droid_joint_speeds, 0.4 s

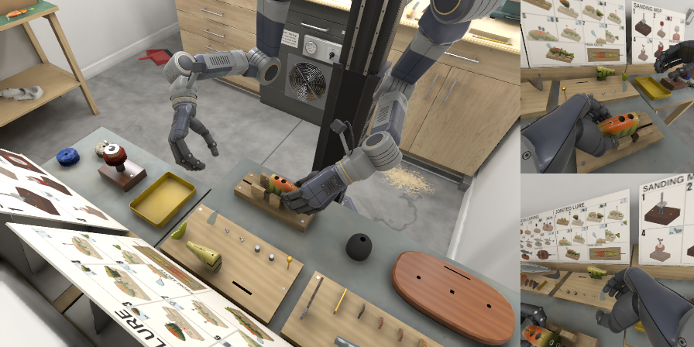R joints 47 12 -32 95 55 -73 3, 496 -156 1020, 1 75 -67, 100 -1 0, 36, tips 15 21 124, 21 72 125, 4 73 125, -12 73 122, -27 75 109. L joints 56 -16 -48 102 36 -63 -9, 416 40 943, -4 -68 -74, -100 4 2, 25, tips 15 -26 124, 21 -66 126, 4 -66 125, -12 -64 122, -28 -63 109. Torso joints 726. Base. Camera 878 237 1569, -56 -35 -75, -55 84 2

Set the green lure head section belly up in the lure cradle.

[0.00, 0.00, 0.00, 0.00, 0.00, 0.00, 0.00, 0.63, 0.000, 0.000, 0.000, 0.000, 0.000, 0.000, 0.000, 0.000, 0.000, 0.000, 0.000, 0.000, 0.000, 0.000, 0.000, 0.01, 0.01, 0.03, -0.04, 0.06, 0.00, -0.05, 0.89, 0.000, 0.000, 0.000, 0.000, 0.000, 0.000, 0.000, 0.000, 0.000, 0.000, 0.000, 0.000, 0.000, 0.000, 0.000, 0.000, 0.000, 0.000, 0.000]
